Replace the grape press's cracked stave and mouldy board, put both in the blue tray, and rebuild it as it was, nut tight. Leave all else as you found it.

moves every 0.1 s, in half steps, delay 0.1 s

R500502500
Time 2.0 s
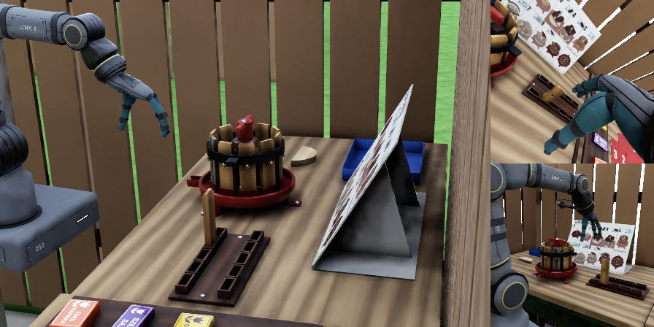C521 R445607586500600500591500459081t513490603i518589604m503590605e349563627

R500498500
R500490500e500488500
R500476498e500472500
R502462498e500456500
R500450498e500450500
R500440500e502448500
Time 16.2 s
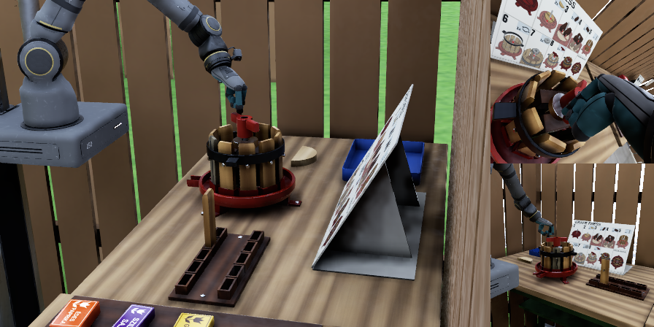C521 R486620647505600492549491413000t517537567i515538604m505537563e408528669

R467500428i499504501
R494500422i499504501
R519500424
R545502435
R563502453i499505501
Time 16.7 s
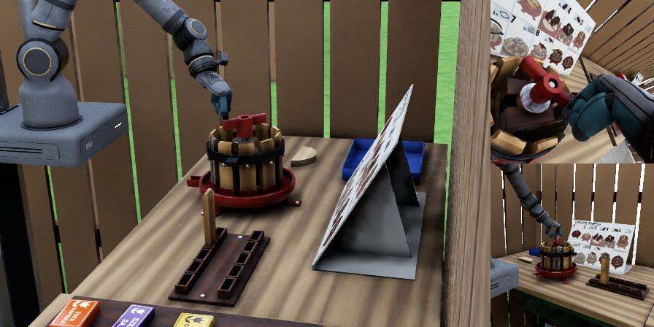C521 R485620633504600492548491413000t517537567i515539604m505537563e407528665

R575502479
R579502504
R572502531i499505501
R558502552i499506501
R535500570
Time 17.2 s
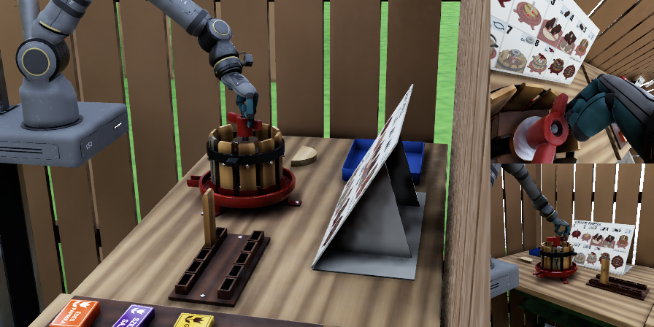C521 R500620631504600492548491413000t517537567i514540605m505537563e418534664

R512500577i499505501
R483500575
R459502567
R439500548i499502500
R426500525i499501500
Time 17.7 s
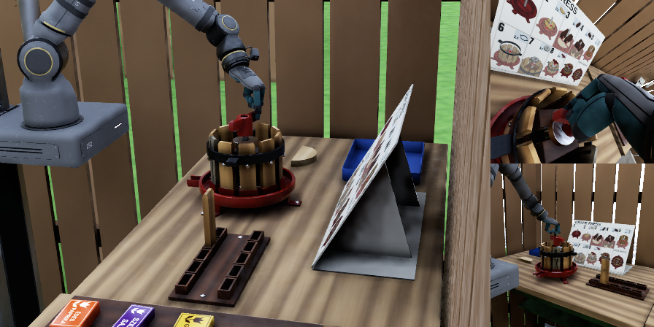C521 R499620647505600492548491413000t517537567i514543606m505537563e415532670

R424500497
R426502473i500501500
R440502448i499501500
R459502431i499502500
R486502423i499504500
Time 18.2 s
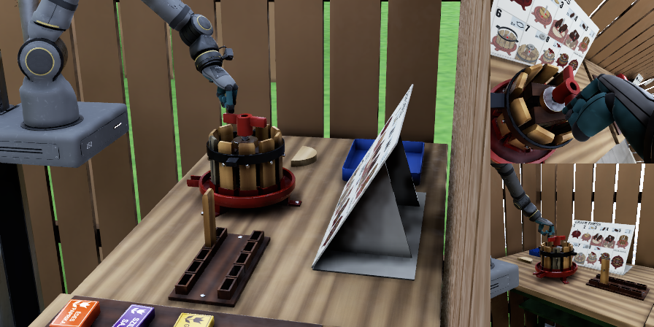C521 R484619644505600492549491413000t517537567i514540604m505537563e404526668

R510502421
R537500431
R558500446i499505501
R572500471i499506501
R578502494
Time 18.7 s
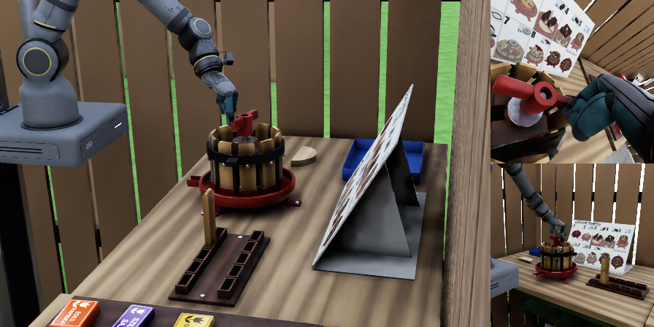C521 R489619629504600492548491413000t517537567i515540604m505537563e411530665

R574502523i498507501
R563502546
R543502567i499506501
R520500577
R492500577i499504500e491494519
